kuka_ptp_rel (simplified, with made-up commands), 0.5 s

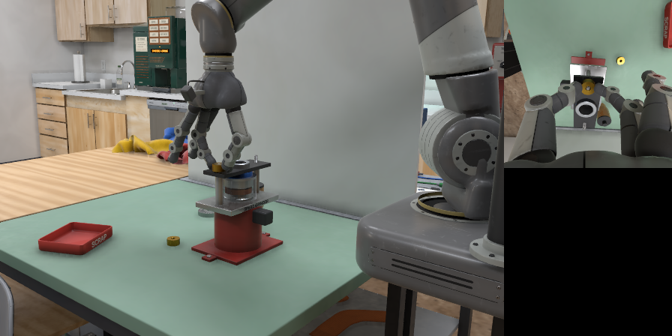R joints -36 9 -24 112 -15 70 -13, 500 110 206, 0 0 -100, 100 7 0, 20, tips 0 -22 175, 30 101 174, 0 21 177, -30 101 174. Torso joints 688. Camera -218 831 415, 64 -74 -22, -75 -66 1

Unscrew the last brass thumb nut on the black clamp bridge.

PTP_REL {A1 2.46, A2 -0.11, A3 2.77, A4 0.04, A5 -0.58, A6 -0.16, A7 -52.88}
GRIP(4.8)
SET_thumb({thumb_x 0.0, thumb_y -1.2, thumb_z 1.1})
SET_index({index_x 0.0, index_y -3.4, index_z 0.9})
SET_middle({middle_x 0.0, middle_y 3.0, middle_z 2.1})
SET_ring({ring_x 0.0, ring_y -3.3, ring_z 0.8})
